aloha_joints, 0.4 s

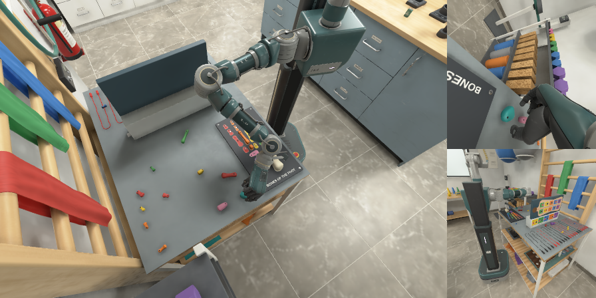R joints 91 71 -115 113 25 -71 53, 525 -394 844, 2 -60 -80, 100 0 2, 28, tips 15 17 124, 15 77 126, 7 43 74, -10 40 65, -22 39 59. Torso joints 636. Base. Camera 781 -508 1692, -48 6 -88, 16 99 -2
[1.592, 1.236, -2.004, 1.980, 0.443, -1.233, 0.925, 0.29, 0.015, 0.017, 0.124, 0.015, 0.077, 0.126, 0.007, 0.043, 0.074, -0.010, 0.040, 0.065, -0.022, 0.039, 0.059, 0.636, 0.000, 0.000, 0.000]

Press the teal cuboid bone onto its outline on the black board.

[1.668, 1.439, -1.978, 1.872, 0.965, -0.678, 0.316, 0.29, 0.015, 0.017, 0.124, 0.015, 0.077, 0.126, 0.007, 0.043, 0.073, -0.010, 0.040, 0.065, -0.022, 0.039, 0.059, 0.636, 0.000, 0.000, 0.000]
